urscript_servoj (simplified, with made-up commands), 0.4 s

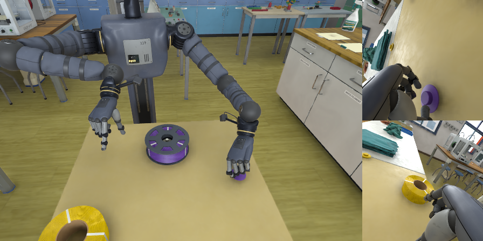R joints 103 37 -107 121 42 -90 123, 562 -140 153, 33 6 -94, 82 -51 26, 70, tips 15 -12 123, 16 102 125, 6 43 74, -10 40 66, -21 39 59. L joints 49 31 -32 70 57 -64 -50, 700 269 19, 29 20 -94, -56 83 0, 21, tips 16 -22 107, 17 -71 107, 6 -44 75, -10 -40 66, -21 -39 60. Torso joints 622. Base. Camera 1108 -57 621, -76 21 -61, 26 97 1
right: servoj([1.7928, 0.6421, -1.8752, 2.1037, 0.7281, -1.5725, 2.1433])
right: rq_move(70)
right: set_thumb([0.015, -0.012, 0.123])
right: set_index([0.016, 0.102, 0.125])
right: set_middle([0.006, 0.043, 0.074])
right: set_ring([-0.010, 0.040, 0.066])
right: set_little([-0.021, 0.039, 0.059])
left: servoj([0.8555, 0.5435, -0.5509, 1.2139, 0.9963, -1.1189, -0.8707])
left: rq_move(199)
left: set_thumb([0.016, -0.022, 0.107])
left: set_index([0.017, -0.071, 0.107])
left: set_middle([0.006, -0.044, 0.075])
left: set_ring([-0.010, -0.040, 0.066])
left: set_little([-0.021, -0.039, 0.060])
set_torso([0.622])
set_base([0.000, 0.000, 0.0000])

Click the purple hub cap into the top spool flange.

right: set_index([0.016, 0.105, 0.123])
right: set_little([-0.022, 0.040, 0.059])
left: servoj([0.8420, 0.5385, -0.5522, 1.2011, 0.9937, -1.0980, -0.8830])
left: rq_move(201)
left: set_thumb([0.017, -0.024, 0.107])
left: set_index([0.016, -0.069, 0.108])
set_base([0.000, 0.000, 0.0001])
